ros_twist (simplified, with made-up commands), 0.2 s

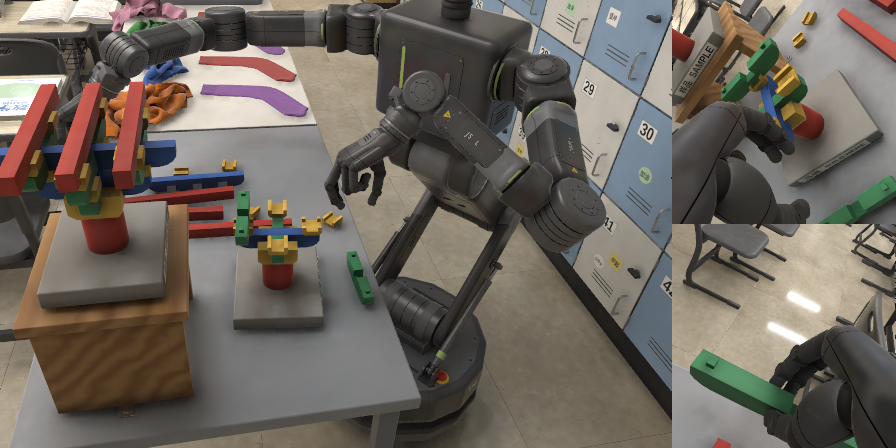R 661 -449 955, 16 20 -97, 78 -63 0, 15, tips 15 31 124, 24 61 125, 6 61 126, -10 41 57, -22 41 51. L 428 85 989, 13 13 -98, -77 64 -1, 43, tips 15 -18 124, 24 -76 125, 6 -76 125, -10 -40 66, -22 -39 59. Base. Camera 1124 593 1571, -63 -50 -60, -65 76 5

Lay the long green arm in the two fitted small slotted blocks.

right_twist: {linear: {x: -0.080, y: 0.190, z: 0.101}, angular: {x: -0.02, y: 0.03, z: -0.04}}
right_gripper: {position: 0.001}
right_thumb: {thumb_x: 0.000, thumb_y: 0.000, thumb_z: 0.000}
right_index: {index_x: 0.000, index_y: 0.000, index_z: 0.000}
right_middle: {middle_x: 0.000, middle_y: 0.000, middle_z: 0.000}
right_ring: {ring_x: -0.001, ring_y: 0.006, ring_z: -0.003}
right_little: {little_x: 0.000, little_y: 0.000, little_z: 0.000}
left_twist: {linear: {x: -0.028, y: 0.024, z: -0.225}, angular: {x: -0.28, y: 0.26, z: 0.09}}
left_gripper: {position: 0.043}
left_thumb: {thumb_x: 0.000, thumb_y: 0.000, thumb_z: 0.000}
left_index: {index_x: 0.000, index_y: 0.000, index_z: 0.000}
left_middle: {middle_x: 0.000, middle_y: 0.000, middle_z: 0.000}
left_ring: {ring_x: 0.000, ring_y: 0.000, ring_z: 0.000}
left_little: {little_x: 0.000, little_y: 0.000, little_z: 0.000}
cmd_vel: {linear: {x: 0.000, y: 0.000}, angular: {z: 0.00}}
